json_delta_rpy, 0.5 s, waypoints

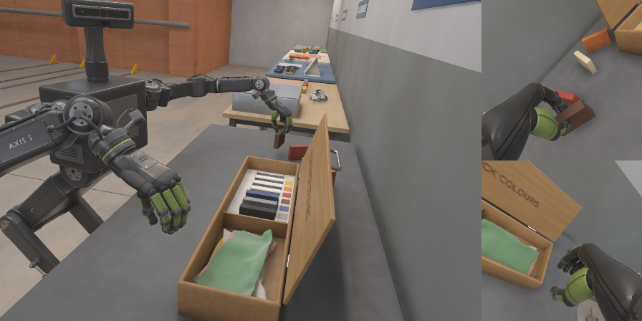R 484 -384 1010, 16 0 -99, 99 0 16, 37, tips 15 21 124, 21 73 126, 4 73 125, -13 73 122, -28 75 110. L 500 546 913, 6 1 -100, -99 10 -6, 14, tips 15 -33 124, 23 -63 125, 6 -62 125, -10 -40 58, -22 -41 53. Base. Camera 759 -831 1357, -27 88 -39, 94 33 7

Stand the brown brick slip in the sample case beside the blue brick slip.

{"right": {"position": {"x": 0.0, "y": -0.3, "z": -0.1}, "rotation": {"roll": 0.1, "pitch": 0.0, "yaw": 0.0}, "grip": 0.38, "thumb": {"thumb_x": 0.2, "thumb_y": 0.1, "thumb_z": 0.0}, "index": {"index_x": 0.0, "index_y": 0.1, "index_z": 0.0}, "middle": {"middle_x": 0.0, "middle_y": 0.1, "middle_z": 0.0}, "ring": {"ring_x": 0.0, "ring_y": 0.1, "ring_z": 0.0}, "little": {"little_x": 0.8, "little_y": -0.5, "little_z": 0.0}}, "left": {"position": {"x": 7.8, "y": -65.0, "z": 62.4}, "rotation": {"roll": 0.0, "pitch": 0.0, "yaw": -13.6}, "grip": 0.00, "thumb": {"thumb_x": 2.9, "thumb_y": -24.4, "thumb_z": -10.1}, "index": {"index_x": -1.6, "index_y": 11.9, "index_z": -4.4}, "middle": {"middle_x": -0.8, "middle_y": 12.6, "middle_z": -5.4}, "ring": {"ring_x": 0.1, "ring_y": -2.5, "ring_z": -1.4}, "little": {"little_x": 0.2, "little_y": -0.7, "little_z": -1.4}}, "base": {"forward": 0.1, "left": -0.1, "turn_left": 0.0}}
